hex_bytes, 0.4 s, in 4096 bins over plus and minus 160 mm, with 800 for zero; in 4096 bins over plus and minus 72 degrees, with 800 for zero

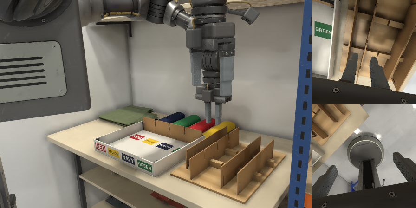R 106 108 542, 0 100 0, 31 0 -95, 110. L 180 299 864, 0 100 0, 74 0 -67, 24. Base. Camera 1259, -1 26 97, 100 6 0

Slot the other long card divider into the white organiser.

8008008008008008000008B7858B5F7F57FE802C99800800800
